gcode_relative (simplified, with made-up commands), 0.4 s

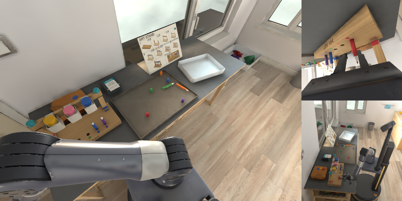R 402 390 110, 76 -31 -57, 38 93 -1, 36. Base. Camera 4 117 784, 51 -31 -80, -52 -86 0

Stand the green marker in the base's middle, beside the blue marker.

G91 G1 X-6.1 Y-92.4 Z20.6 A-2.4 B4.0 C-8.2 S35.7
